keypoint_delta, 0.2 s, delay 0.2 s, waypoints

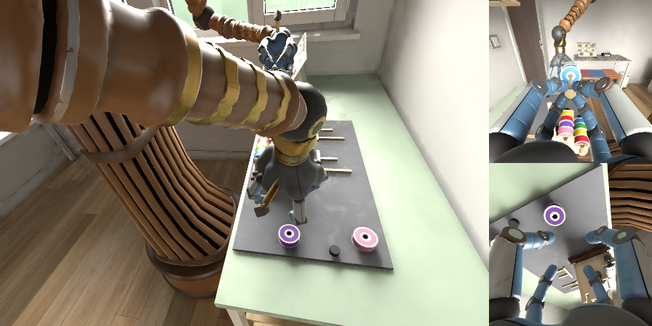R 54 442 374, 0 96 29, -19 -29 94, 84, tips 0 -52 179, 51 0 179, 0 52 179, -51 -1 179. L 65 264 721, -17 2 -98, -70 -71 11, 16, tips 0 17 178, 18 0 179, 0 -18 178, -18 0 179. Base. Camera 602, -7 66 75, 99 11 0

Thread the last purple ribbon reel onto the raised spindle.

R503528502503488453498530450i500500500m500500500r500500500 L500500501510510498490489501t500484490i476500485m501521487r523502486 B500499500
